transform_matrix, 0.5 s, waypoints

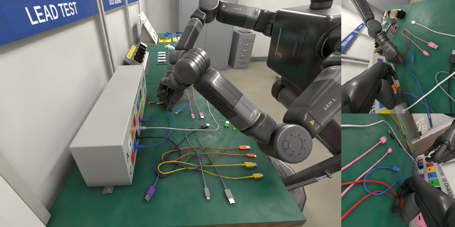R 578 -18 -1, 40 -2 -91, 5 100 0, 5, tips 17 33 105, 18 61 108, 6 43 74, -10 40 66, -22 39 60. L 568 146 91, 41 0 -91, 0 100 0, 10, tips 18 -29 107, 18 -65 108, 6 -43 74, -10 -40 66, -21 -39 59. Base. Camera 570 688 431, -2 -83 -56, -100 4 -2
right matrix: -0.913 0.051 0.404 0.578 0.048 0.999 -0.019 -0.018 -0.405 0.002 -0.914 -0.001; gripper: 0.005; thumb: 0.017 0.033 0.105; index: 0.018 0.061 0.108; middle: 0.006 0.043 0.074; ring: -0.010 0.040 0.066; little: -0.022 0.039 0.060
left matrix: -0.911 0.002 0.412 0.568 0.002 1.000 0.000 0.146 -0.412 0.001 -0.911 0.091; gripper: 0.010; thumb: 0.018 -0.029 0.107; index: 0.018 -0.065 0.108; middle: 0.006 -0.043 0.074; ring: -0.010 -0.040 0.066; little: -0.021 -0.039 0.059
base: 0.000 0.000 0.000

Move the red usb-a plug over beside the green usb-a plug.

right matrix: -0.914 0.050 0.403 0.578 0.046 0.999 -0.020 -0.018 -0.404 0.001 -0.915 -0.005; gripper: 0.002; thumb: 0.017 0.032 0.107; index: 0.018 0.053 0.107; middle: 0.006 0.043 0.075; little: -0.021 0.039 0.059
left matrix: -0.911 0.002 0.412 0.568 0.002 1.000 0.000 0.146 -0.412 0.000 -0.911 0.091; thumb: 0.018 -0.030 0.107; ring: -0.010 -0.041 0.065
